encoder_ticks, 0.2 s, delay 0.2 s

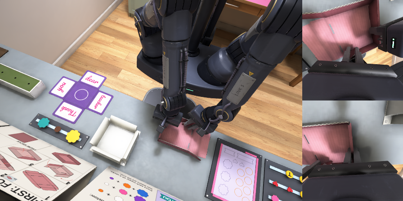R joints -44 59 -16 111 -9 23 42, 360 8 17, 0 -1 -100, 1 -100 1, 6. L joints -30 46 -34 131 -108 -24 92, 329 110 39, 1 -34 -94, -37 -87 31, 14. Torso joints 543. Base. Camera 694 9 745, -50 -12 -86, -36 93 9
1548,2714,1870,3312,1946,2312,2528,6,1710,2567,1663,3541,824,1772,3095,14,543,0,0,2048

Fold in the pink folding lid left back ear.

1549,2720,1869,3313,1946,2303,2529,0,1565,2635,1488,3403,651,1641,3445,14,542,0,0,2048
